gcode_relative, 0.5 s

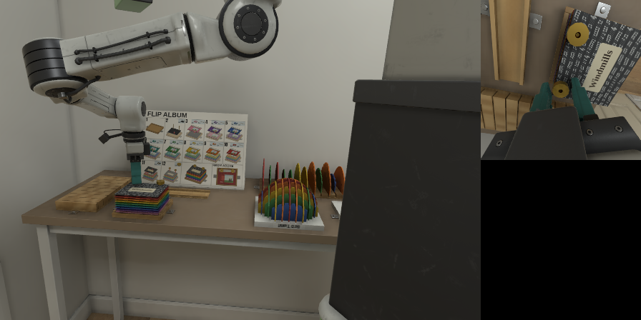R 736 145 63, 0 0 -100, -99 17 0, 34. Base. Camera -213 325 372, 83 -50 -25, -51 -86 4

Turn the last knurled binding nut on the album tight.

G91 G1 X0.1 Y-0.3 Z0.0 A0.2 B0.0 C56.6 S34.4
